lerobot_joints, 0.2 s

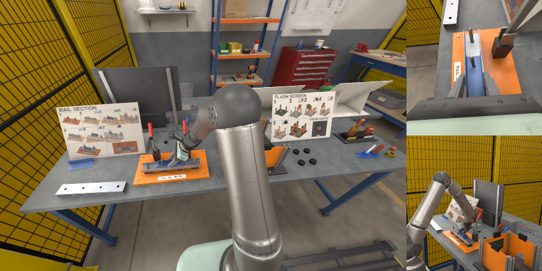R joints -13 27 -1 115 61 46 56, 485 239 77, 0 64 -77, 100 -2 -1, 39. Torso joints 461. Base. Camera 15 138 659, 74 -10 -67, -14 -99 0
{"j1.pos": -13.0, "j2.pos": 27.2, "j3.pos": -0.9, "j4.pos": 115.5, "j5.pos": 60.8, "j6.pos": 46.5, "j7.pos": 56.2, "grip.pos": 36, "t1.pos": 460.6, "forward.pos": 0.0, "left.pos": 0.0, "turn_left.pos": 0.0}

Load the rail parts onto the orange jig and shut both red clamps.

{"j1.pos": -13.2, "j2.pos": 27.3, "j3.pos": -1.1, "j4.pos": 115.4, "j5.pos": 60.5, "j6.pos": 46.3, "j7.pos": 56.6, "grip.pos": 27, "t1.pos": 460.3, "forward.pos": 0.0, "left.pos": 0.1, "turn_left.pos": 0.0}
